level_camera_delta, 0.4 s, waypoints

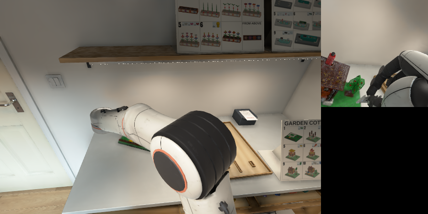R -104 544 607, 15 96 25, 63 -29 72, 0, tips 22 71 172, 31 87 175, 7 49 112, -13 47 96, -28 49 86. Base. Camera 704, 0 54 84, 100 0 0

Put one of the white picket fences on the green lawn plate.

R500504500498502499500t497510495i499488496m501498496r500500500l501500500 B500500500
